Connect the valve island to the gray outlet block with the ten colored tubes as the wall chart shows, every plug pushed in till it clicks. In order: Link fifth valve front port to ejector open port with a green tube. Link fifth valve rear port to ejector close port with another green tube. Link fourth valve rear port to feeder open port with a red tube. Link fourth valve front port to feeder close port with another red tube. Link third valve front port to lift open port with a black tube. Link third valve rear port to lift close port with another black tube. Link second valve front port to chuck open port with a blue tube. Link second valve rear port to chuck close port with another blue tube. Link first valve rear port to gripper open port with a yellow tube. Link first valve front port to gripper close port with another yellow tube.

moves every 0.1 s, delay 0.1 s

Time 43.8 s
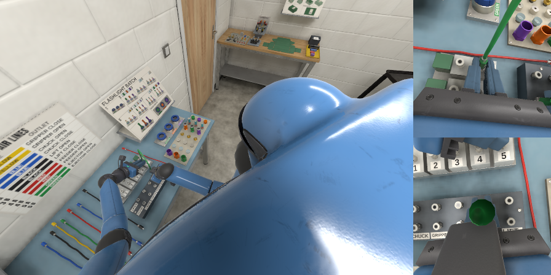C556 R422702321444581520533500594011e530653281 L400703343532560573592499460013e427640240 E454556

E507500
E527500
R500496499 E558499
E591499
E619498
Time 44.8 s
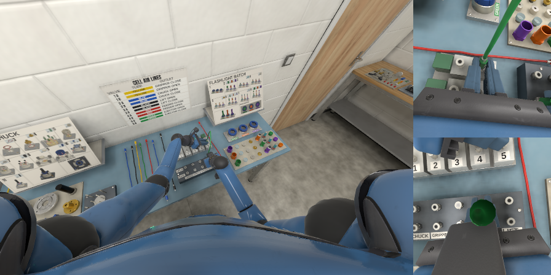C555 R511702351477581554592500539011e555653245 L512703382575561526533499406013e455641292 E501555

E564499
hold
hold
hold
hold
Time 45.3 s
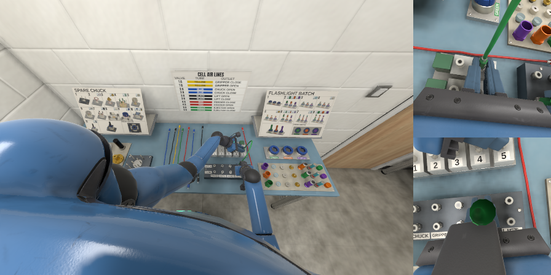C555 R551703340497581559600500505011e555653225 L564704368580561498497499400013e479641305 E522555

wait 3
R499497500
R499498500501500500515 L500499500500500500514
hold
L500499500500500500500
hold
R500502497499500500500
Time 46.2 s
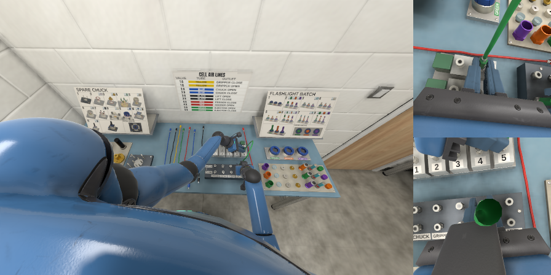C555 R552702341498580560600500504025e556653226 L564704369579561497497499400013e480640306 E522555

hold
hold
hold
R500499499 L498500499
R500493495 L493495499
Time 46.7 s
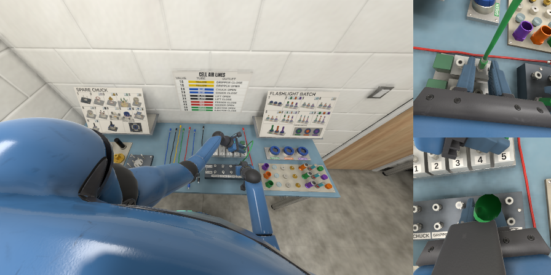C555 R552702340498581559600500504026e556653225 L564703369579561497497499400027e480640306 E522555

R500486489 L486489500
R500479484 L479484500
R499475480500500500519 L474482501501501501500
R494476471 L468485505505505503500
R491480462499499499500 L463491509509509506500
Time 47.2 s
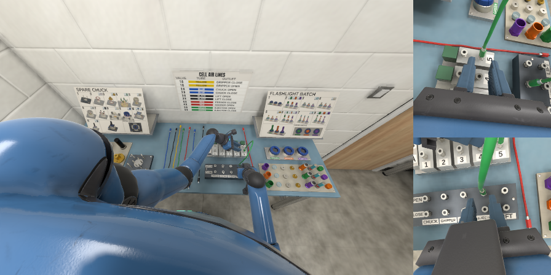C555 R551692332498581559600500504026e556653219 L554696369579562497496501400027e474644301 E522555

R494482457498499498500 L463496511511511507500
R499482455 L465500513512512508500
R502481456 L465502514512512509500
R504481458500500501500 L464502514512512509500
R503483464 L464502514512511509500
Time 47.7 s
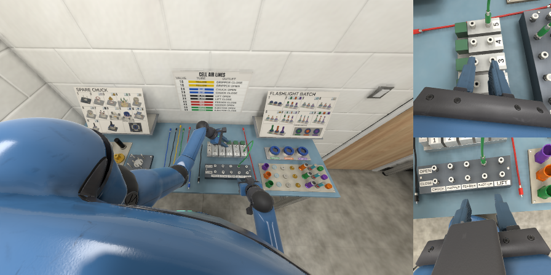C555 R550682310498582558600498505045e559649198 L535695375569572496475519405027e469645302 E522555

R502486472500500501500 L463502515512511510500
R501492485 L462502518512511510500
L462502520513510510500
R500500501 L464503522514509509500
L466504522514508509500
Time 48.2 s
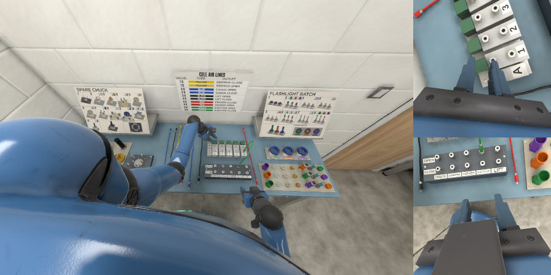C555 R551676298497581558600500505045e559644186 L512697386553585503450535421027e465644306 E522555

L468504522515507509500
L470504522515507509500
L471505520515507509500
L472506519515508509500
L472506517515508509500
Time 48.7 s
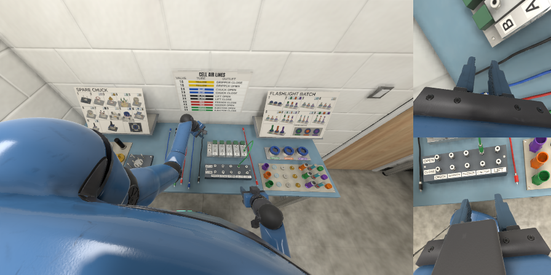C555 R551676298497582558600500505045e559644186 L495699398540589521433545441027e461644306 E522555

L473505516514508509500
L474504514514508510500
L475503512514508510500
L475501510513508511500
L474499508513508511500
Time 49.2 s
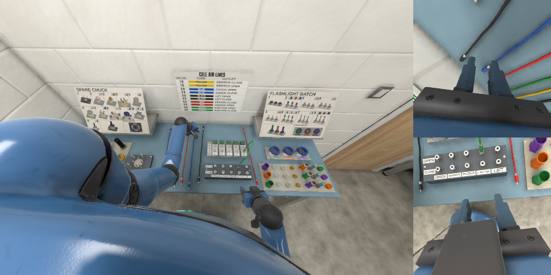C555 R551676298497582558600500505045e559644186 L480702406529587539417543466027e458645303 E522555

L475498506513509511500
L476497506512508512500
L477495505512508513500
L477495504512508513500
L477495505511508513500
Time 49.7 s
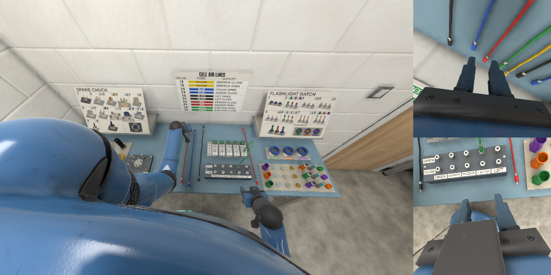C555 R551676298497582558600500505045e559644186 L467700409517581556404528490027e456648297 E522555

L478495507511507513500
L478499510510507514500
L480505514509507513500
L487512520507505510500
L493517522505503506500
